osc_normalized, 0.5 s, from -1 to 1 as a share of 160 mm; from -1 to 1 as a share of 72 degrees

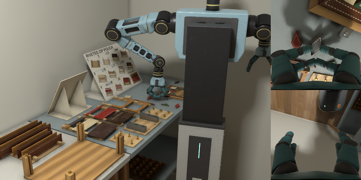R 304 -275 195, 0 0 -100, 0 100 0, 112, tips 19 -66 131, 19 66 131, -19 66 131, -19 -66 131. L 175 280 12, -9 -1 -100, 6 -100 0, 14, tips 19 15 109, 19 -15 109, -19 -6 108, -19 6 108. Base. Camera -1571 -73 739, 90 25 -35, 27 -96 0

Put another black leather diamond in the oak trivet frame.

[0.000, 0.000, 0.000, 0.000, 0.000, 0.000, -1.00, 0.000, 0.000, 0.000, 0.000, 0.000, 0.000, 0.000, 0.000, 0.000, 0.000, 0.000, 0.000, 0.468, -0.307, 0.072, -0.001, 0.003, -0.180, 1.00, 0.000, 0.000, 0.000, 0.000, 0.007, -0.004, 0.000, 0.000, 0.000, 0.000, 0.000, 0.000, 0.000, 0.000, 0.000]
